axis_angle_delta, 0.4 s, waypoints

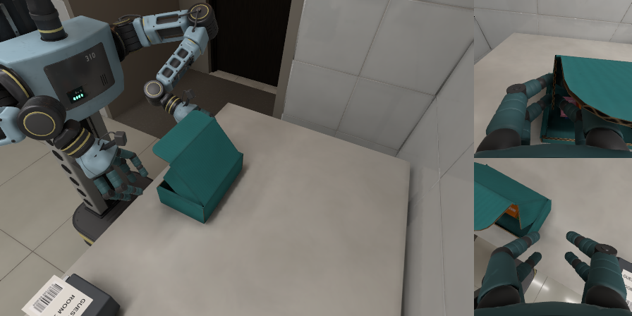R 486 -201 191, 48 25 -84, 52 -85 4, 38, tips 19 -27 131, 19 27 131, -19 27 131, -19 -27 131. L 506 106 132, 93 5 -36, 8 -99 7, 0, tips 18 8 130, 19 -5 130, -19 -7 130, -19 6 130. Base. Camera 864 -431 684, -31 62 -72, 88 48 4

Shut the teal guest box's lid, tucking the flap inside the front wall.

right position: -1.8 6.4 5.3; rotation: -0.32 0.13 0.94 33.9; gripper: 3.8; index: 0.0 0.0 0.0; middle: 0.0 0.0 0.0; ring: 0.0 0.0 0.0
left position: 0.0 0.0 0.0; rotation: -0.84 -0.51 0.18 0.2; gripper: 0.0; thumb: 0.0 -1.4 -0.7; index: 0.0 2.2 -1.3; middle: 0.0 2.3 -1.4; ring: 0.0 -2.0 -1.1
base: 0.0 0.0 0.0
